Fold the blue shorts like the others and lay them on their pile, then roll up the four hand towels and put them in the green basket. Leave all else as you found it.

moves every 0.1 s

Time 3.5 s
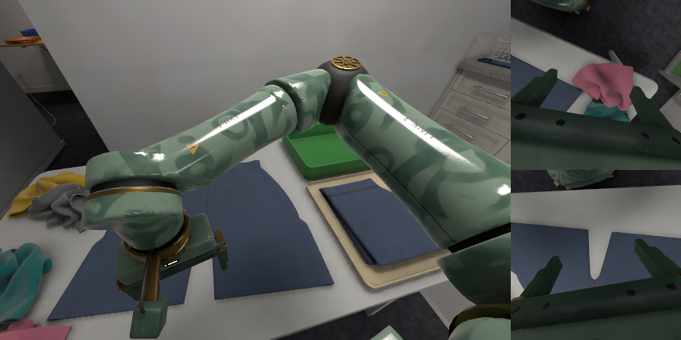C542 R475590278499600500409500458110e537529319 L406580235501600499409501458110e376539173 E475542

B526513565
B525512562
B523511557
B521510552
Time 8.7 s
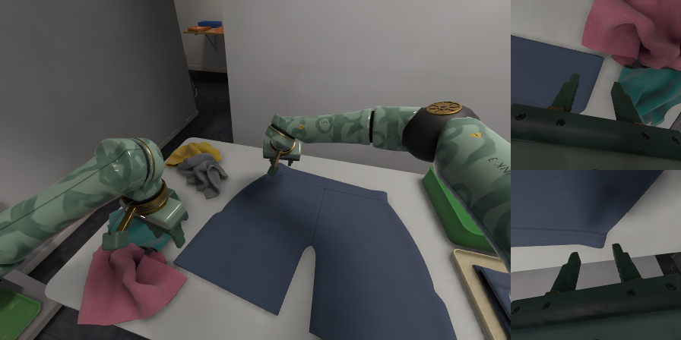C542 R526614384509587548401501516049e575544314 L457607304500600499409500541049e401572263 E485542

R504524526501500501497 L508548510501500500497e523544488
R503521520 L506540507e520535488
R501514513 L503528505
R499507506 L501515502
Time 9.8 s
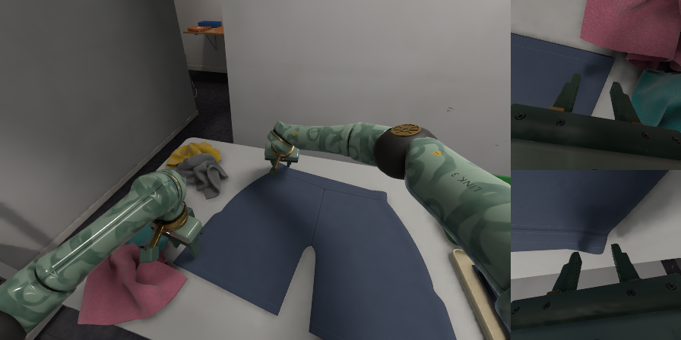C542 R527624394508587549401500516046e567552315 L460625308500600500409500541046e410588258 E485542

R500498499
hold
hold
hold
R501503499 L502502499
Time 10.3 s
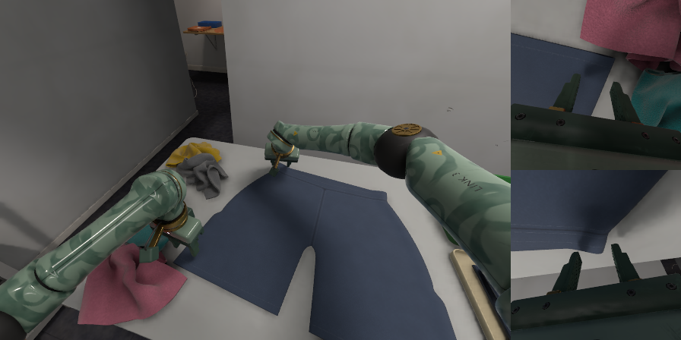C542 R527623394508587549401500516046e568552315 L460625308500600500409500541046e410588258 E485542

R502506498 L504505498
R503507498 L505507498
R504506498 L504507498
R504506498 L504507497
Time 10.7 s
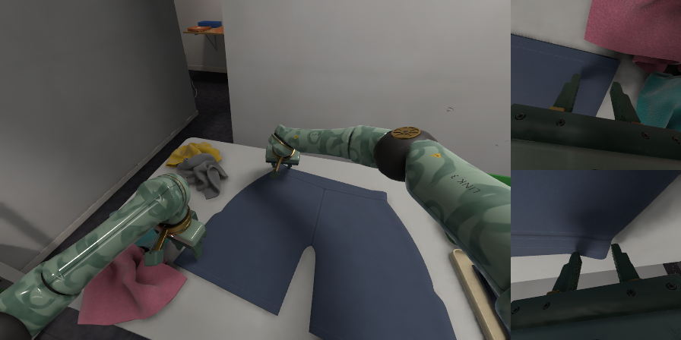C542 R528626393508587549401500516046e568554314 L461627308500600500409500541046e411590258 E485542

R504506498 L504507497
hold
hold
hold
hold
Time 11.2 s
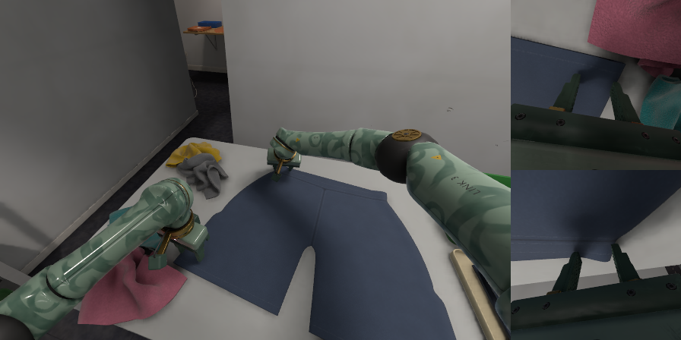C542 R529628393508587549401500516046e569555314 L462629307500600500409500541046e412591257 E485542

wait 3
R500501500
R500502500 L500501499
R500502499 L500502499
R500503499 L500502500
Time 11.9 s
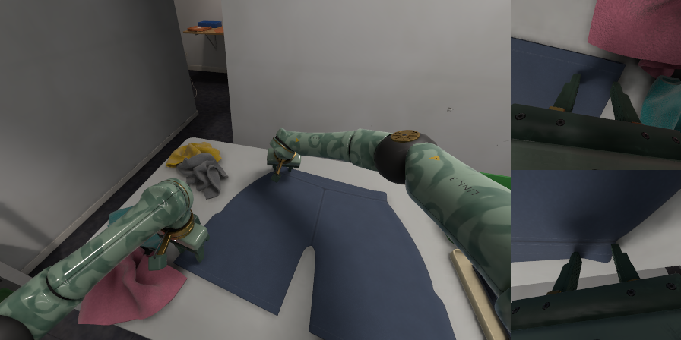C542 R529628393508587549401500516046e569555314 L462630307500600500409500541046e412591257 E485542

R500503499500499499500 L500503500
L500503500
R501503500500500500500 L500502500
hold
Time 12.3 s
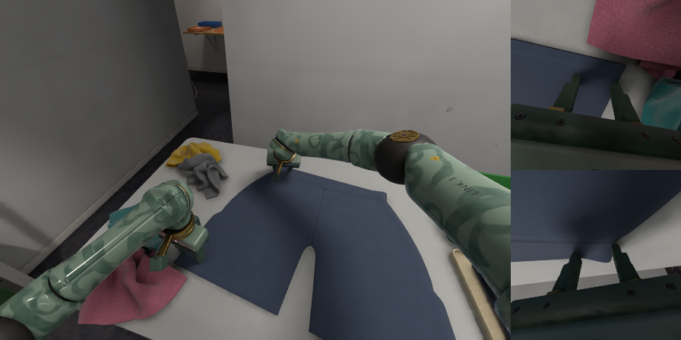C542 R529629393508586550401500515046e569555314 L462631307500600500409500541046e413592256 E485542

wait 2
L500500500
L500502500
L500503500
L500503500
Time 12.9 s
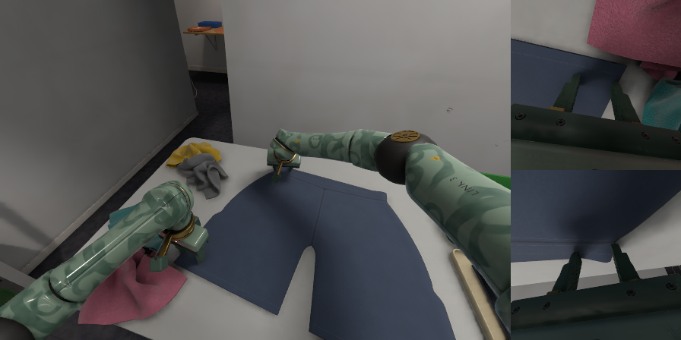C542 R529629393508586550401500515046e569555314 L462632307500600500409500541046e413592256 E485542

L500503500499500500500
hold
hold
L500502500
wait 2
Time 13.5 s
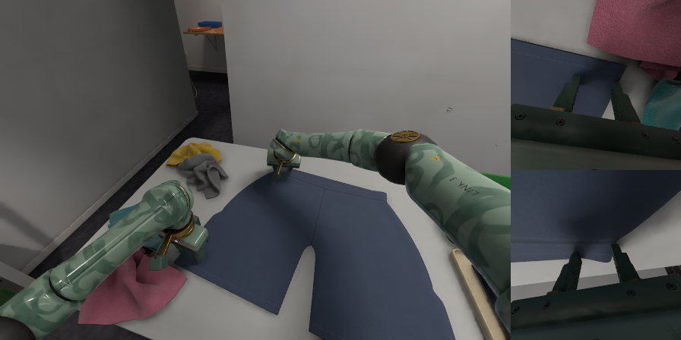C542 R529629393508586550401500515046e569555314 L462632307501600500409501541046e413592257 E485542

R500503499500500499493 L500502500500500500493
hold
R500503500499500500500
hold
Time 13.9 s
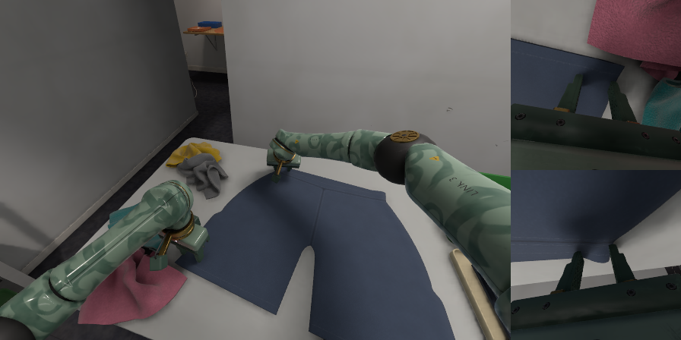C542 R529629393508586550401500515039e568555314 L462632307501600500409501541039e413592256 E485542

R501503499499500500493 L500503500500500501493
hold
R501503500
hold
R501504500500500500493 L500502500500500500493
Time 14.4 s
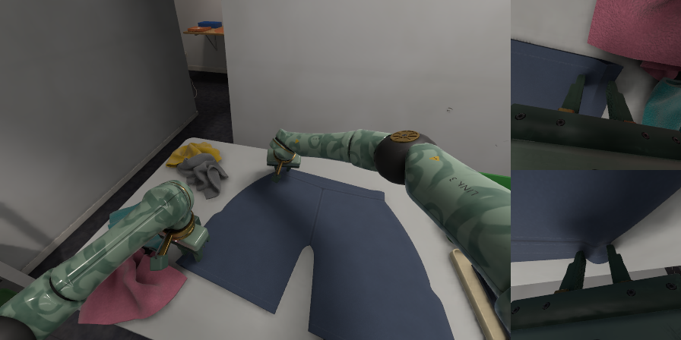C542 R529629393508586550401500515032e568555315 L463632307500600500409501541033e413592257 E485542

hold
R501503500
L499503500
R501503500499500499493 L499503500500500501493
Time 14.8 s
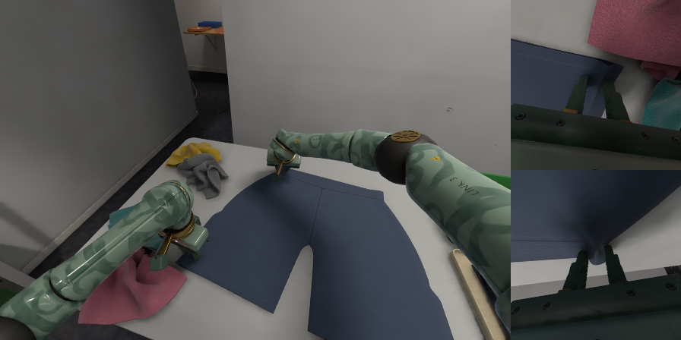C542 R529629393508586550401500515019e569555315 L462632307501600500409501541020e413592257 E485542

hold
hold
R501504500 L500502499
R501503500500500500493 L500502499500500500492
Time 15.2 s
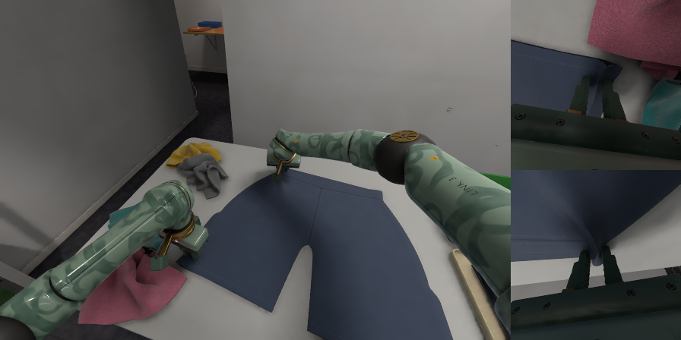C542 R529629393508586550401500515013e568555315 L462631307500600500409500541013e413592257 E485542

L500503500
hold
hold
R501504500500501500495 L500503499500500500495
hold
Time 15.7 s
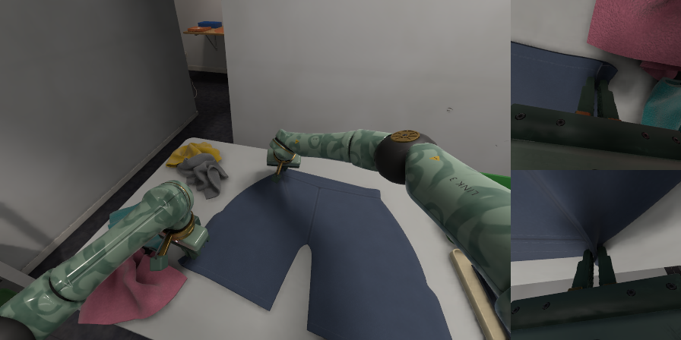C542 R529629393508586550401500516009e569555315 L462632307500600500409500541007e413592256 E485542

R501504500499500500500
L500502500
R501503500
L500503499499500500495
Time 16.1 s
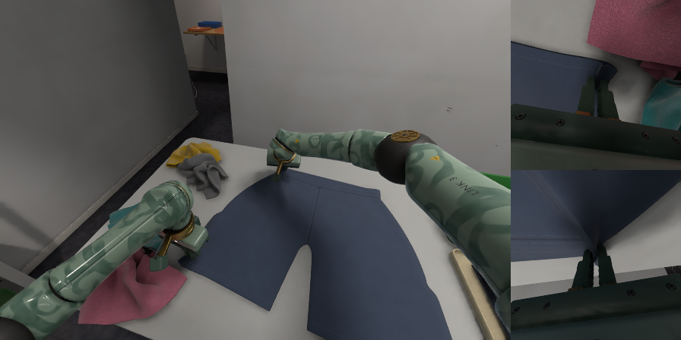C542 R529628393508586550401500515009e569555314 L462632307501600500409500541007e413592256 E485542

hold
hold
hold
R501504500
hold
R501503500
hold
hold
hold
R501504500
hold
R501503500
hold
hold
R501504500
hold
R501503500
hold
hold
hold
hold
R501504500
hold
R501503500
hold
hold
R501504500
hold
R501503500
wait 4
R501504500
hold
R501503500
